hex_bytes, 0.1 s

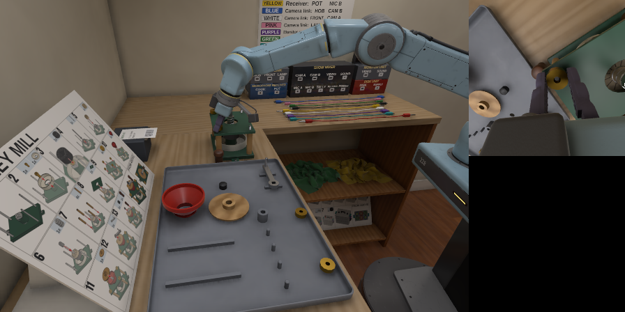R -50 332 741, -34 94 8, 22 0 98, 25. Camera 451, 0 50 86, 100 0 0

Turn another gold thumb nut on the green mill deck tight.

81880580A74B7FE9DDAF6
